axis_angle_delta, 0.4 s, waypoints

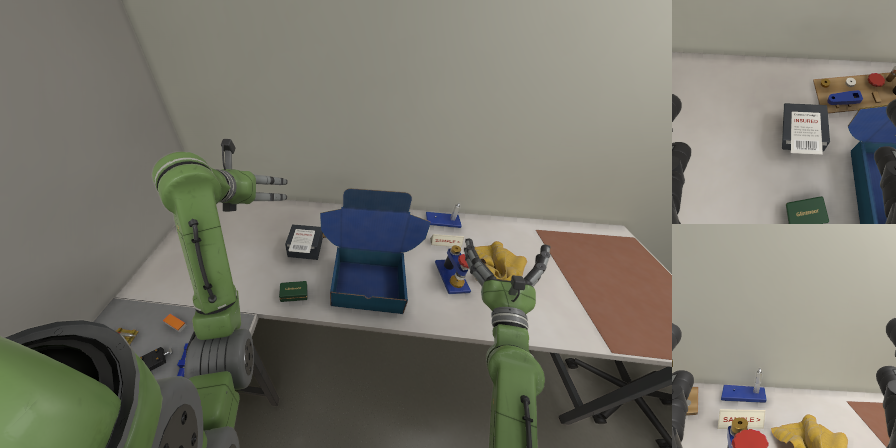R 618 -225 1184, 98 -1 18, -5 -98 21, 126, tips 18 -74 147, 18 74 147, -18 74 147, -18 -74 147. L 569 375 1272, 80 16 -58, 20 -98 1, 126, tips 18 74 147, 18 -74 147, -18 -74 147, -18 74 147. Base. Head 17 42. Camera 112 26 1645, 71 21 -67, 29 -96 0

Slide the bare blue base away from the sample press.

right position: -0.1 0.1 0.0; thumb: 0.0 0.0 0.0; index: 0.0 0.0 0.0; middle: 0.0 0.0 0.0; ring: 0.0 0.0 0.0
left position: -0.1 0.1 0.0
base: 4.7 -6.2 0.5
